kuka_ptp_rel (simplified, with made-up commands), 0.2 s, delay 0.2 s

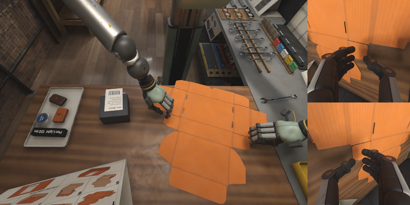R joints 95 59 -123 114 -31 -6 67, 527 -199 52, 30 42 -86, 25 83 50, 15, tips 0 -17 143, 23 16 146, 0 16 146, -23 16 146. L joints 89 23 -119 50 -50 45 16, 666 158 50, -8 -49 -87, 39 78 -49, 19, tips 0 20 145, 23 -17 147, 0 -17 147, -23 -18 146. Torso joints 785. Base. Camera 814 -270 612, -52 4 -86, 6 100 2

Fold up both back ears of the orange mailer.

R: PTP_REL {A1 -1.25, A2 -0.48, A3 -0.07, A4 -0.90, A5 1.03, A6 -0.22, A7 -0.67}
R: GRIP(20.0)
L: PTP_REL {A1 -0.91, A2 -0.82, A3 -0.49, A4 -1.73, A5 0.61, A6 0.62, A7 -0.34}
L: GRIP(19.8)
